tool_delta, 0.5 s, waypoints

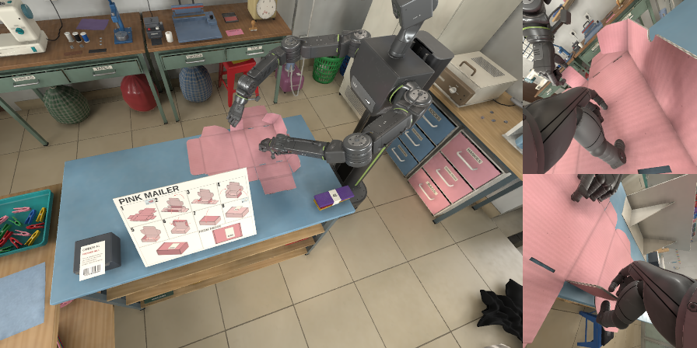R -90 904 874, -40 91 11, -9 8 -99, 10, tips 15 22 91, 15 52 92, 5 36 62, -8 34 56, -18 33 50. L 87 951 733, -1 100 1, 53 1 -85, 38, tips 13 -5 95, 13 -75 96, 6 -37 62, -9 -34 56, -18 -33 50. Base. Camera 1777, 5 84 54, 100 -6 0

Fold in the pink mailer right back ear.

R499501502500500500490t500508499i501491499m500500499r500500500l500500500 L500500514498501500499t501497501i499496502m500500499l500500500 B500500500
